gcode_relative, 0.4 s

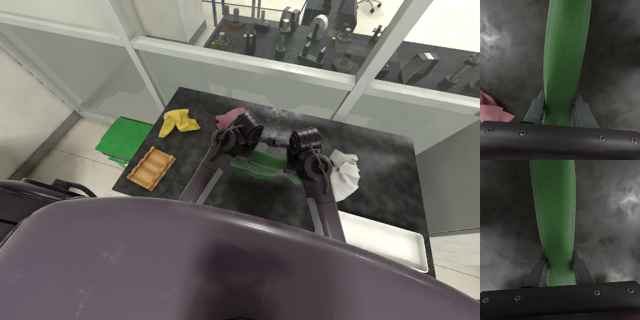R 450 -82 949, 14 0 -99, 99 -3 14, 35. L 454 74 950, 13 -1 -99, -99 3 -13, 39. Base. Head 15 62. Camera 118 17 1558, 45 12 -88, 26 -97 0

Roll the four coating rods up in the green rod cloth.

T1 G91 G1 X1.8 Y0.5 Z3.1 A0.0 B0.0 C0.0 S28.7
T2 G91 G1 X2.7 Y-0.6 Z2.2 A0.1 B-0.2 C0.0 S32.7
